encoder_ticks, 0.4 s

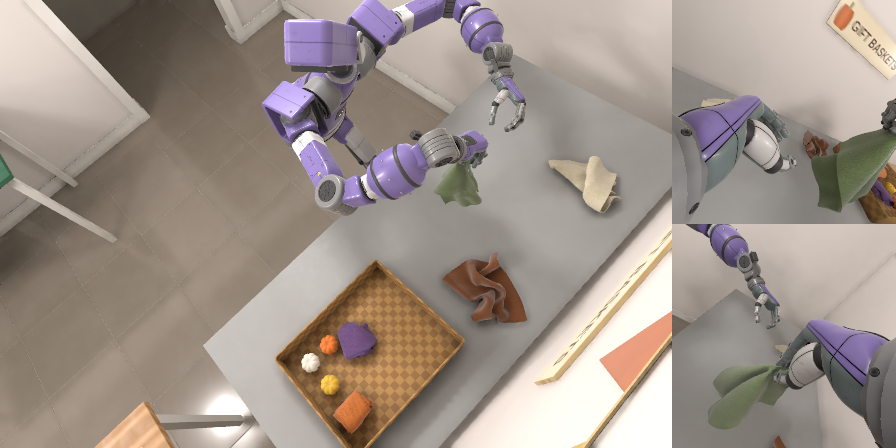R joints 123 32 -62 81 105 -81 -22, 554 -45 337, 2 8 -100, 26 96 9, 2, tips 16 36 125, 20 54 126, 4 52 126, -13 47 122. L joints 89 76 -65 112 109 -21 45, 542 177 231, 9 -90 -42, -100 -10 0, 31, tips 15 -24 124, 21 -70 125, 4 -70 125, -12 -71 122. Torso joints 388. Base. Camera 817 -632 1311, -40 22 -89, 76 62 -19
3447,2413,1340,2969,3245,1125,1794,2,16,36,125,20,54,126,4,52,126,-13,47,122,3065,2912,1311,3324,3288,1808,2564,31,15,-24,124,21,-70,125,4,-70,125,-12,-71,122,388,0,0,2048

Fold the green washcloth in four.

3454,2420,1335,2988,3224,1139,1845,0,17,55,118,20,42,121,5,45,123,-13,47,122,3068,2903,1305,3322,3272,1812,2578,25,16,-30,123,21,-67,125,4,-69,125,-12,-68,122,388,0,0,2048
